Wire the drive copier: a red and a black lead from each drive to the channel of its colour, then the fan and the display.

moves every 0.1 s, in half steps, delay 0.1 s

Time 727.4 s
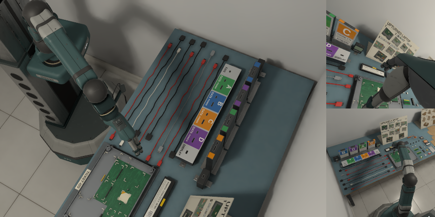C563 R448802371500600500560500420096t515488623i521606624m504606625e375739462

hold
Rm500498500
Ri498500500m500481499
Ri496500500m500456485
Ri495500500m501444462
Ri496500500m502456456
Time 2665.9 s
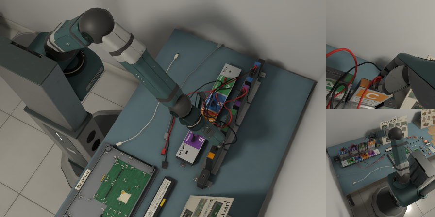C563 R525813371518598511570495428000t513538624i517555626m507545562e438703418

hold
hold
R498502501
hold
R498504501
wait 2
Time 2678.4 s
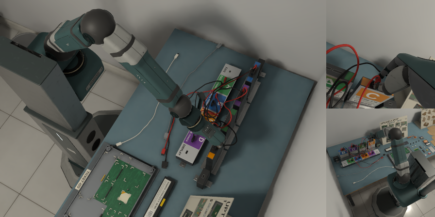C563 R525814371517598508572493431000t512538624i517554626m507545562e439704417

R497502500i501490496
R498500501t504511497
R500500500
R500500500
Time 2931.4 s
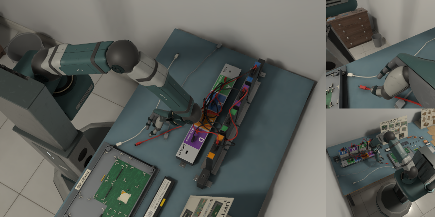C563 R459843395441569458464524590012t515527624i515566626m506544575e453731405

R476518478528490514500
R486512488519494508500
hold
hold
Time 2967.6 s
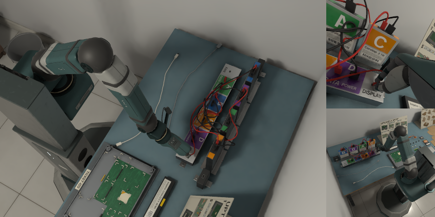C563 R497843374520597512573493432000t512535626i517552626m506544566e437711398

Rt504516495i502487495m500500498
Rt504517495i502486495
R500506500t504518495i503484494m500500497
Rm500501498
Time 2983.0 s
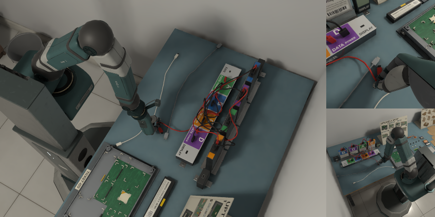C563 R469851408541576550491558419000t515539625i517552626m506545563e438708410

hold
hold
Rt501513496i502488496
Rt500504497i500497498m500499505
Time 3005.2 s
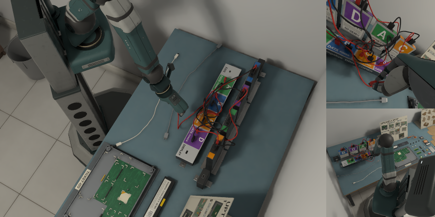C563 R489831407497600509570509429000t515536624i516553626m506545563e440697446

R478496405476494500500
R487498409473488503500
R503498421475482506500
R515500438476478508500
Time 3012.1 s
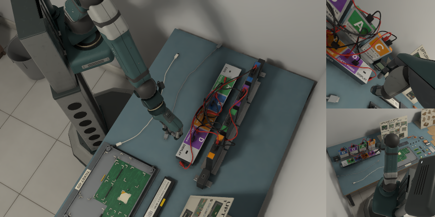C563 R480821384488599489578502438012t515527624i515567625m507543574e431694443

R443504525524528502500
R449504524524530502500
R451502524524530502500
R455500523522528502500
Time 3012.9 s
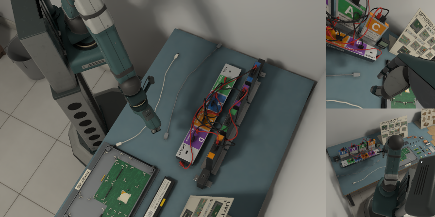C563 R465822393487598516557520420012t515527624i515567625m507543574e425691446

R500500500 B500500501
B500500506
B500500515
B500500526
B500500537
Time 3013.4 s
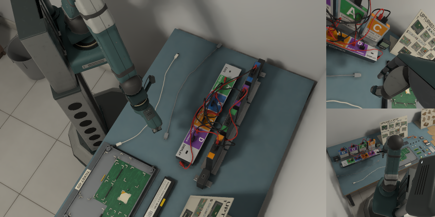C563 R467822395487598516559520422012t515527624i515567625m507543574e426691447

B500500547
R501500502 B500500556
B500500563
B500500569
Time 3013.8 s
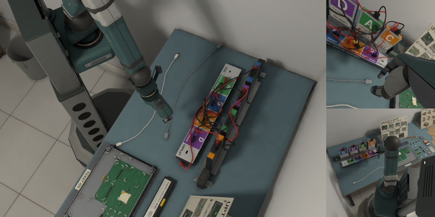C563 R478822408485598514570520431012t515527624i515567625m507543574e429691454

R500500500500500500500 B500500574
B500500578
B500500580
B500500581
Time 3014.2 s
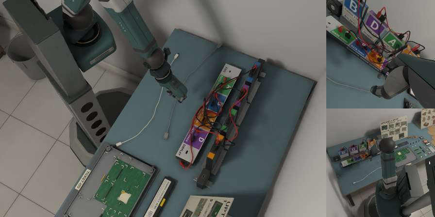C563 R490822429482598510583520448012t515527624i515567625m507543574e433691464

B500500580
B500500578
B500500574
B500500568
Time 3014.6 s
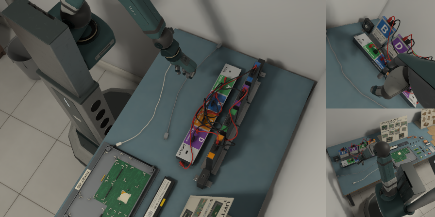C563 R498822454480598505593520469012t515527624i515567625m507543574e434691474

B500500561
B500500553
B500500545
B500500535
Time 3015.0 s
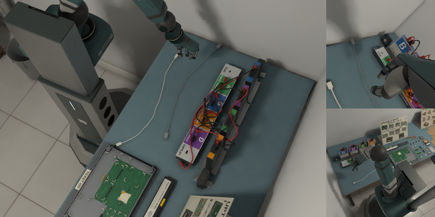C563 R500822474480598502597520486012t515527624i515567625m507543574e433691482

B500500525
R502500499 B500500513
R501500497 B498500504
B490500500
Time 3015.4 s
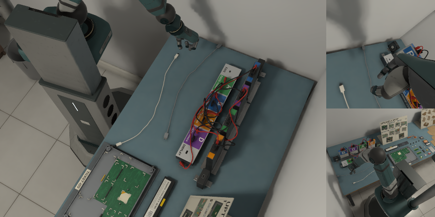C563 R500822481480598500598520492012t515527624i515567625m507543574e433691484

B479500500
B468500500
B458500500
B449500501
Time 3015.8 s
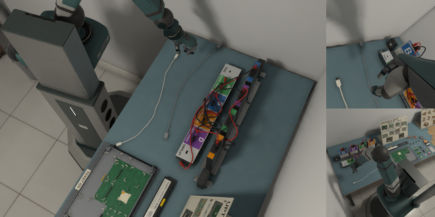C563 R496822471479598500598521492012t515527624i515567625m507543574e429691472

B442500501
R499498498 B438500501
B434500501
B433500502
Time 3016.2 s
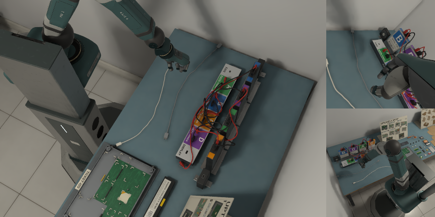C563 R487821448479598500598520492012t515527624i515567625m507543574e419691448

B434500501
B436500501
B441500501
B448500501
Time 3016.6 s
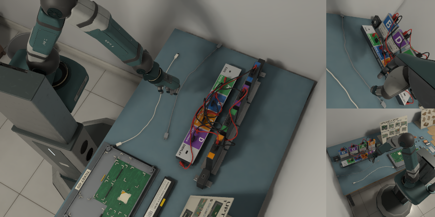C563 R477821422480598500598520493012t515527624i515567625m507543574e410691422

B457500501
B467500501
B478500500
B489500500
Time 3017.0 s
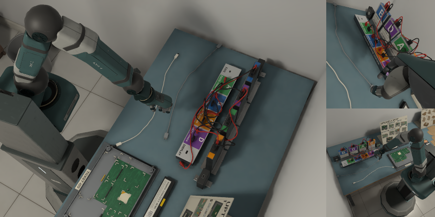C563 R471821406480598500598520493012t515527624i515567625m507543574e404691408

B497500492
B501500477
B501500460
R501500497 B500500453
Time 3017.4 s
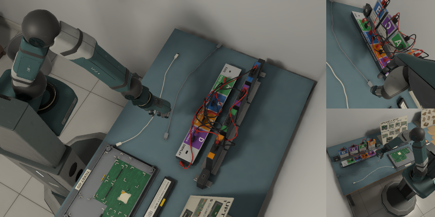C563 R471821400480598501597520489012t515527624i515567625m507543574e405691405

B500500458
B500500474
hold
R498500501
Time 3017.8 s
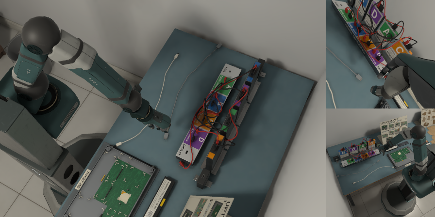C563 R471822389480598503596521479012t515527624i515567625m507543574e405691401

hold
hold
hold
hold
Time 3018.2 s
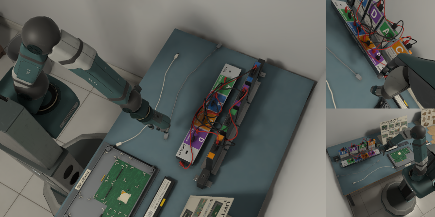C563 R471822389480598503596520479012t515527624i515567625m507543574e405691401

R526508472500510490500
R554516446500518480500
R564522430499522476500
R561524425498522474500
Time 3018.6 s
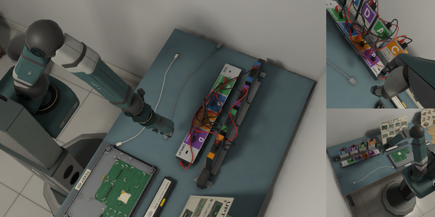C563 R478824382489599504595512471012t515527624i515567625m507543574e411695397

R556528429498520474500
R552534437497516477500
R543544464498508484500
R532550493498500491500
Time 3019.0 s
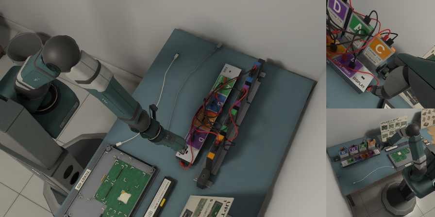C563 R491830369506600503591496459012t515527624i515567625m507543574e421704390

R520546510499496496500
R513536513499496498500
R506520511499496498500
hold
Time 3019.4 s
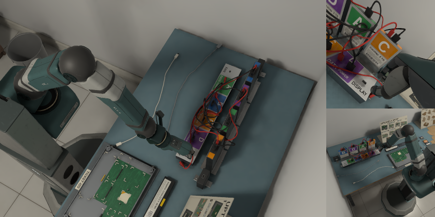C563 R495839370508600502592494461012t515527624i515567625m507543574e427710390

hold
hold
R502494470497500502500t500504500i500496500
R507490441491498505500
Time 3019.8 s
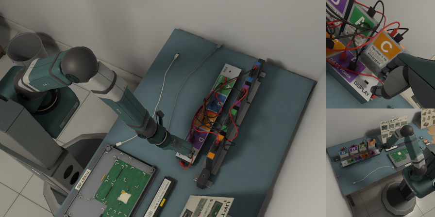C563 R495839370508600502592493461012t515527624i515566625m507543574e427710389

R513492429486496505500
R513500435486494505500t500504499i500497499
R508502458t499500500i500501500
Rt500504499i500497499
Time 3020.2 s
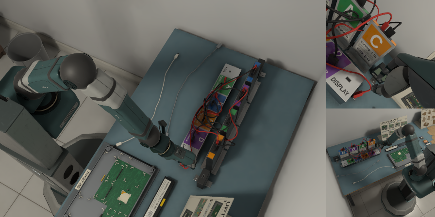C563 R498838356505600493593493465005t515532624i515562625m507543574e426711384

Rt500507498i501493498m500500497
Rt501510497i501490497
Ri501492498m500500497
Rt500496501i499505502m500500503
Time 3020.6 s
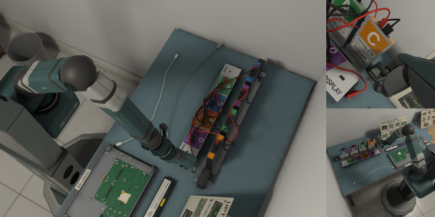C563 R498838355505600493593493465000t516539622i517555623m507544571e426711384

R505510509
R512530526502498499500t500498501i500502501m500500501
R514544527503498498500t500496502i500502501m499500501
R509544518
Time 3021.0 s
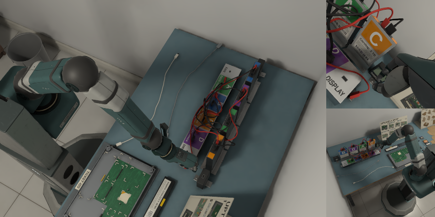C563 R499842358505600494594493466000t516536623i516559625m507543573e430715384

R502530506
R500514503
Rt500499500
hold
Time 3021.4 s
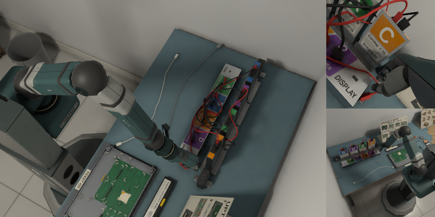C563 R500848360506600495594493466004t515533625i516561625m506543574e432718384

Rt500506500i500496500
hold
Ri500495500
Rt499506499i500495500
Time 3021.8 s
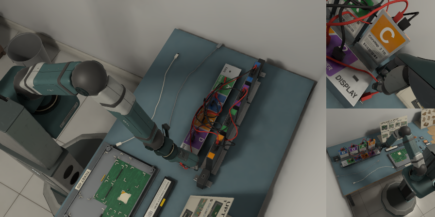C563 R500848360506600495594493466000t516537625i516557625m506543574e432718384

Rt500506499i501495500
Rt500505500i501495500
Rt500505500i501494499
Rt500506499i501493498
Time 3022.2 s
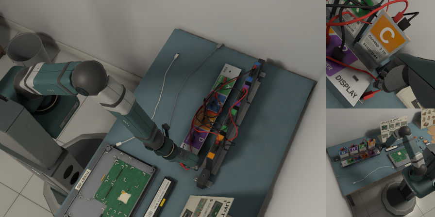C563 R500848360506600495594493466000t515540625i516554626m506543574e432718384

Rt500507499i500496499
Rt501506498i501492498
Rt501510496i502488496m501500497
Rt502514494i503483494
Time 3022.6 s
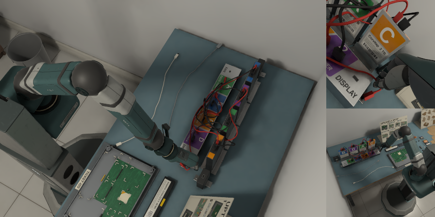C563 R500848360506600495594493466000t515541625i516554626m506543574e432718384

Rm500500497
Rm500500497
Rm500500497
Rm500500497
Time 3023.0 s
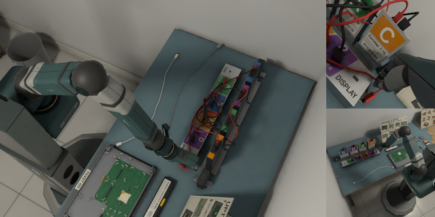C563 R500848360506600495594493466000t515542625i517553626m506543570e432718384

Rm500500497
Rm500500497
R500498500m500500497
R497484500m500500497
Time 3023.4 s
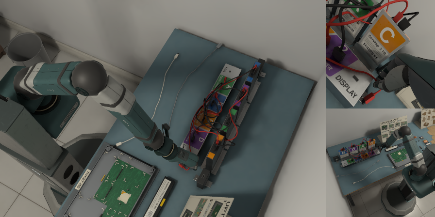C563 R500848360506600495594493466000t515541625i517552626m506544566e432718384

R493468501
R477458510504506499500m500501498
R459458522512514496500
R446468534519520495500
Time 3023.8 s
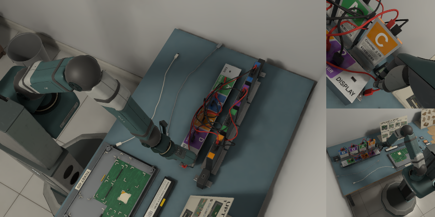C563 R495840362507600498592493461000t515541625i517552626m506544563e427711386

R442480540523524497500m500501499
R451492538526526500500
R460498536527528502500
R467502536526528505500
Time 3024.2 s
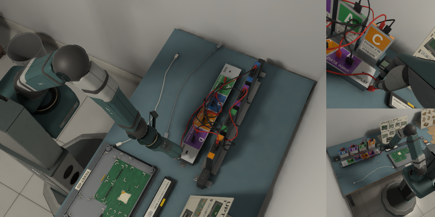C563 R484837371509598515582501443000t515541625i517552626m506545563e422705389

R473504534526528505500
R472506532525528506500
R472504529523528507500
R473504531525528509500
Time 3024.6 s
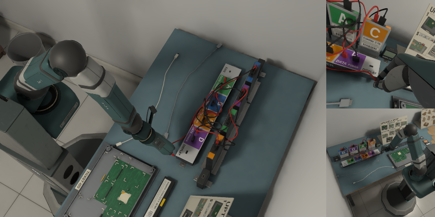C563 R478838378511595531569516429000t515541625i517552626m506545562e420703391

R476506531523530507500
R477508533523530507500
R480508536522530508500
R484510538521530507500
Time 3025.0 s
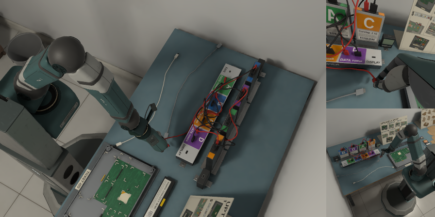C563 R474839386514589544550532420000t515541625i517552626m506545562e420702394

R485512539521530507500
R486514541521532507500
R490514543519532505500
R492516545519532505500
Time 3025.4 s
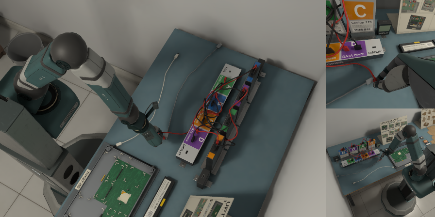C563 R471842395522582553529546416000t515541625i517552626m506545562e422703397

R492520545518532507500
R490524543518532507500
R492528539515532506500
R493534531512526503500
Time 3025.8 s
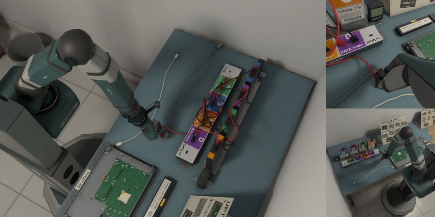C563 R469847404531577556506557418000t515541625i517552626m506545562e426706402

R499534521508520501500
R500522510
R501508504
hold
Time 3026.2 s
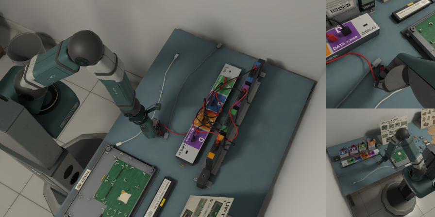C563 R470851406536575556499560420000t515541625i517552626m506545562e430709403

R500500500
hold
hold
Rt501509497i501491497m500499502
Rt501499499i500501499m500499506
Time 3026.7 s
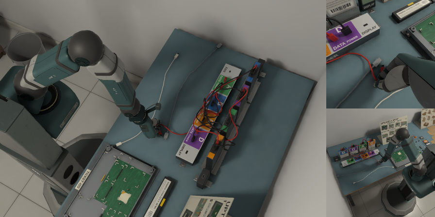C563 R469851406536575556499560420000t515541625i517552626m506545563e430710403

Rt501491500i499509500m500499510
Rt501489500i499512500m500500508
Rt500489500i498512500m500500503
Rt500495500i499507500m500500502
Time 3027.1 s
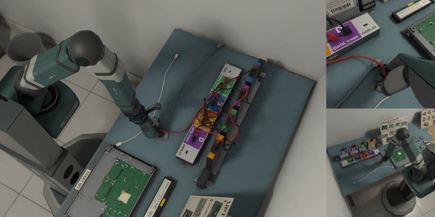C563 R469851406536575556499560420006t515531625i516562626m506544572e430709403

Rm500500502
Rt500501500
Rm500500501
R500498500
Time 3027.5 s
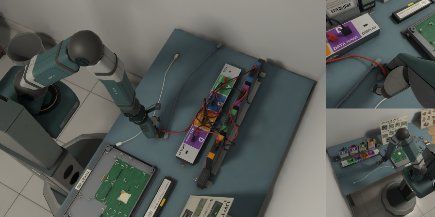C563 R469851406536575556499560420008t515530624i515563625m506544574e430709403

R502486503499496498500
R502470506497492500500
R503460508495482496500i500499500
R502456509491474495500
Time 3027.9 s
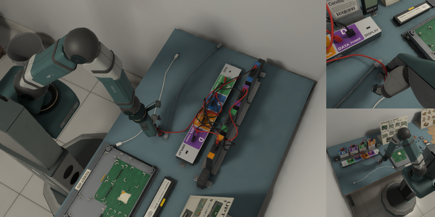C563 R470846407533575557505559419009t515530624i515565625m506544574e426705404

R502462506489468493500
R501468504488466491500
R500474503485468491500
R498476501485468491500
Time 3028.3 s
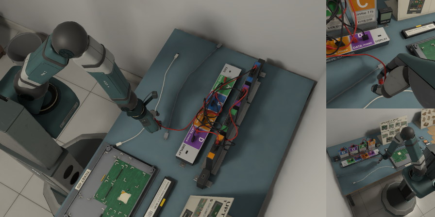C563 R470839408524579557528550418008t515530624i515564625m506544574e420700405

R498476501485468491500
R497478502485470491500
R498486501491480495500
R498496501496492498500
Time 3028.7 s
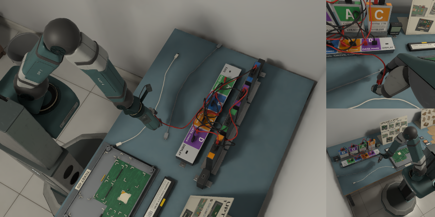C563 R469835408517583553547540422008t515530624i515564625m506544574e416697405

R501500502
hold
hold
hold
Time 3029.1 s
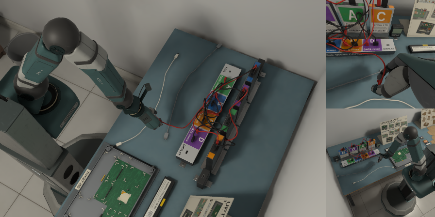C563 R469835408517583553548540422008t515530624i515564625m506544574e416697405

hold
R497506502508514504500
R496514505513528507500
R496516505517532509500
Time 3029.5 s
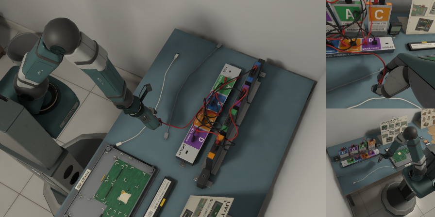C563 R469836409520581555539545420008t515530624i515564625m506544574e417698405

R496516505515532509500
R495516504515534509500
R495516504515534509500t500494500i500506500
R494516505513534510500t500482500i500518500
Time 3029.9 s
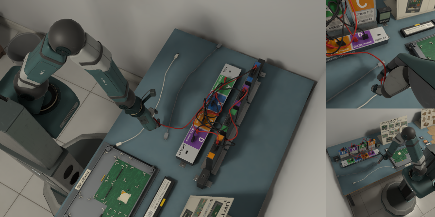C563 R468839410529576558515556418009t515530624i515564625m506544574e420700406

R494516505513534510500t500480500i500520500
R492516503512534509500
R494516505512536506500
R492514506511536504500
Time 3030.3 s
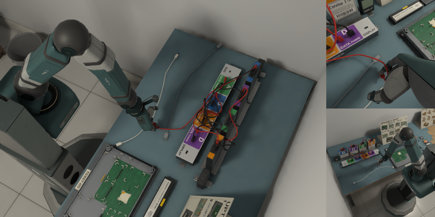C563 R467843411539573556491563423038t515511625i515584625m506544574e423702407

R491514507511536504500
R490514510510536503500t500499500
R489514511511536501500
R487514513510536500500
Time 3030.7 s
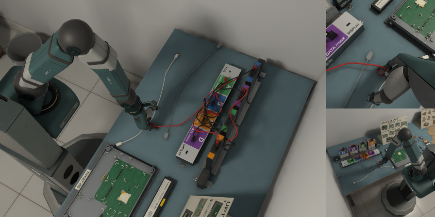C563 R466846413552570549470569434040t515509624i515584625m506544574e425704409

R478512514510532503500
R460502523507518509500
R448490528502502516500i499505500
R458470520498486520500i499503500
